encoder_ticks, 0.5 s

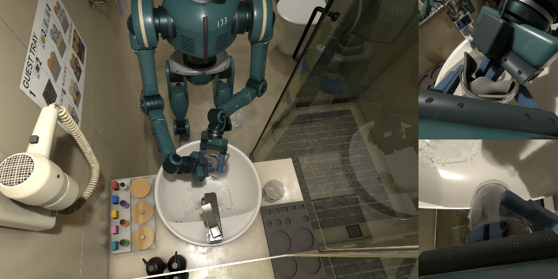R joints 35 2 -16 67 65 -85 96, 536 8 919, 0 83 -55, -98 -10 -15, 6. L joints 20 6 -47 101 -18 -61 1, 532 -18 933, 85 -20 -49, -48 -67 -56, 89. Torso joints 464. Base. Camera 854 -99 1912, -41 8 -91, 13 99 3
2451,2071,1867,2809,2791,1087,3141,6,2273,2112,1517,3193,1841,1359,2057,89,464,0,0,2048

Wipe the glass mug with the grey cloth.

2401,2033,1925,2923,2606,1107,3799,2,2271,2109,1515,3192,1841,1360,2059,79,464,0,0,2048
